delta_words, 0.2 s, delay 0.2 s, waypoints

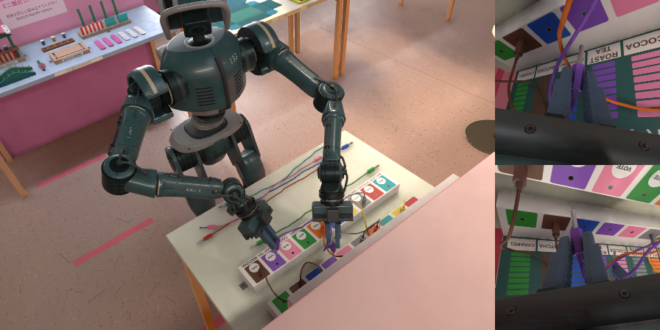R -11 971 693, 50 83 -27, 42 4 91, 13. L 158 972 679, -1 83 -55, 99 -5 -10, 13. Base. Camera 1119, -6 68 73, 100 9 0

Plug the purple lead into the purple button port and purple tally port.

R left 4 down 42 away 1 tipright 4 close 13 L right 3 down 42 away 5 tipnear 5 tipleft 2 close 13 B500500500
